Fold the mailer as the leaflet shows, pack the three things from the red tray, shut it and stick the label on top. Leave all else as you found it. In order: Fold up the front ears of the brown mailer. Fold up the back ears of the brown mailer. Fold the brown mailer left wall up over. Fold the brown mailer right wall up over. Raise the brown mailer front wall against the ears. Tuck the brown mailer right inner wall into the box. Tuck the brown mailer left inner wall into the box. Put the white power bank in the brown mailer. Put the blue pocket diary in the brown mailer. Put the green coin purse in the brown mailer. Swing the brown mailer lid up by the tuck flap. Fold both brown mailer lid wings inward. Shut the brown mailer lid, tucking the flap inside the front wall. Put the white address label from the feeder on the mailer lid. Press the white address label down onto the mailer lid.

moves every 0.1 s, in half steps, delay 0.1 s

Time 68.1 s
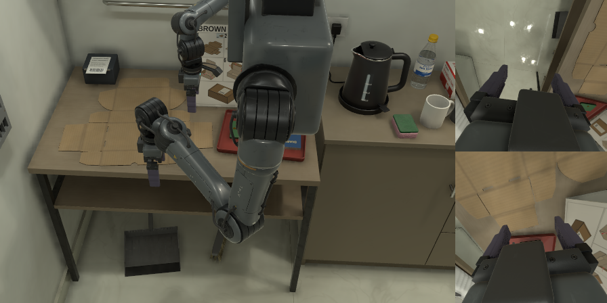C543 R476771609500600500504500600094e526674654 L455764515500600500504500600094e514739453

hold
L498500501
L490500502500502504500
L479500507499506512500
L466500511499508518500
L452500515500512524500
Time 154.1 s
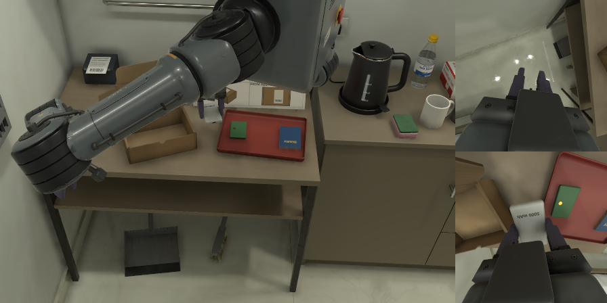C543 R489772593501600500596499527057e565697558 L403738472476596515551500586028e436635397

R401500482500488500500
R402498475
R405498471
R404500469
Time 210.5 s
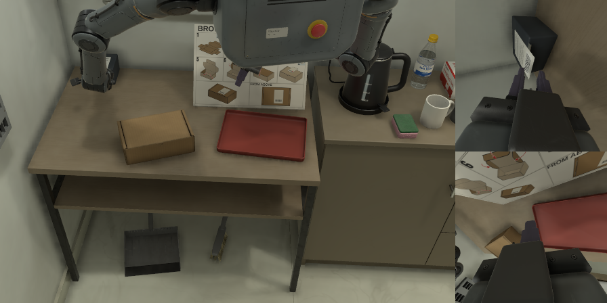C543 R514761624468595507592533480000e604707586 L381776657467547582499587450028e413676563

L492510530
L495496522
L499482512
L497484503
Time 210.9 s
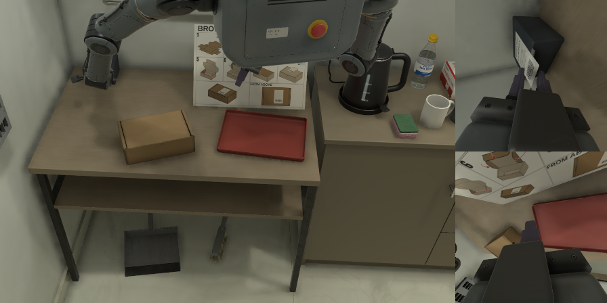C543 R514761624468595507592533480000e604707586 L380777663467547582500587450028e419681567

hold
hold
L503500501500500500472
hold
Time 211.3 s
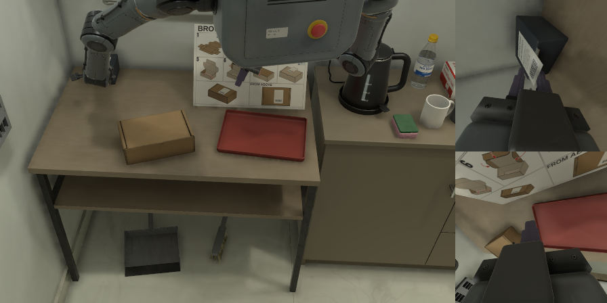C543 R514761624468595507592533480000e604707586 L379775663467547582500587450028e417679567

hold
hold
hold
hold
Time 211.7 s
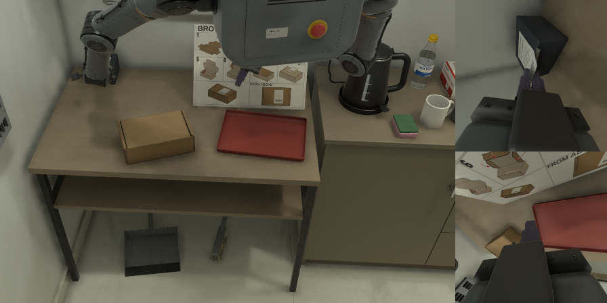C543 R514761624468595507592533480000e604707586 L379775663467547582500587450002e417679567

hold
hold
R500500500500498500500 L500498500
R501500502500496500500 L501488502
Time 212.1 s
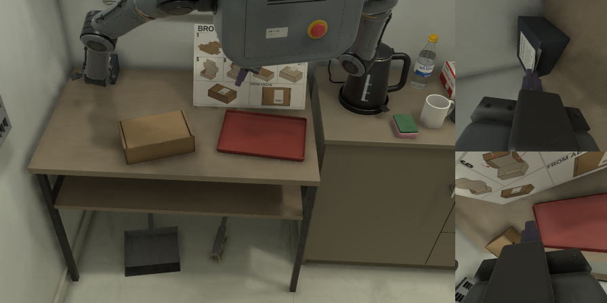C543 R514761624468595507592533480000e604707586 L379774663467546582500587451000e417679567

R503500501500494500500 L500476504
R503500501499494498500 L501468506e474464501
R503502501499494498500 L501462506e471460500
R501502502500496500500 L499456503e470458492
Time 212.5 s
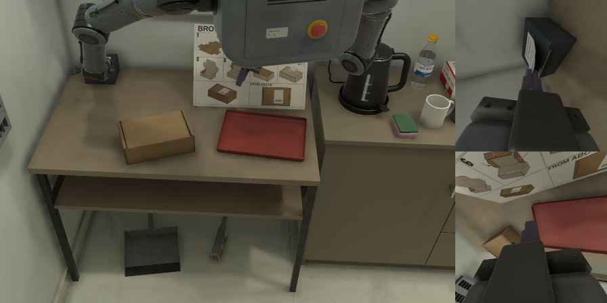C543 R515761624468595505593532484000e603707587 L380769664467547582500587450000e412673567

R501500502500496500500 L497450495
R503500501502494499500 L501446482
R501500502502494499500 L516446458500502500500
R501500502499496498500 L537450437
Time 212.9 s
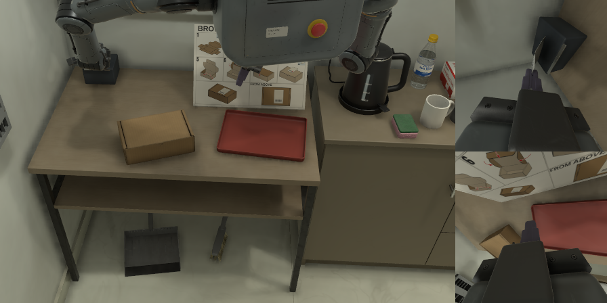C543 R515761624468595504594532488000e604706588 L380757662466547582500587450000e404663563

R503502501499496498500 L564468444500504500500
R503500501500494500500 L590486461500506500500
R503500503500494500500 L603496470502508499500e497498495
R503500503500496500500 L596498474502508499500e502502504
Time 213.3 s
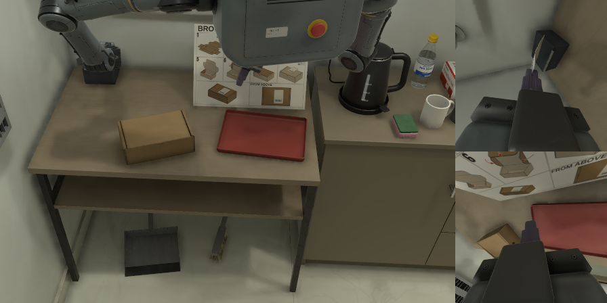C543 R515761625469595503595531492000e603705589 L396751650469547583498586450000e397655553

L555498486
L518500496
hold
L498500501
